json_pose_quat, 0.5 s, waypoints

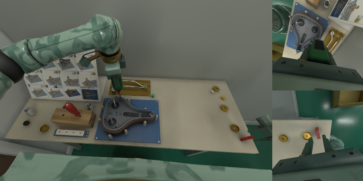R 281 -516 67, 0 0 -100, -97 -23 -1, 32. L 430 107 228, 1 0 -100, 97 24 0, 42. Base. Camera 121 4 616, 56 4 -83, 6 -100 0
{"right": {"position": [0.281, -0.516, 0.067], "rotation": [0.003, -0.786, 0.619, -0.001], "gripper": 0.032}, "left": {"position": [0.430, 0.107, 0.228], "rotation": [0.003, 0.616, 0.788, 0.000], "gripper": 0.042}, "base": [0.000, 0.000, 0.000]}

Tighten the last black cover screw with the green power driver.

{"right": {"position": [0.282, -0.516, 0.067], "rotation": [0.003, -0.786, 0.619, 0.000]}, "left": {"position": [0.430, 0.107, 0.221], "rotation": [0.002, 0.616, 0.788, 0.000], "gripper": 0.031}}
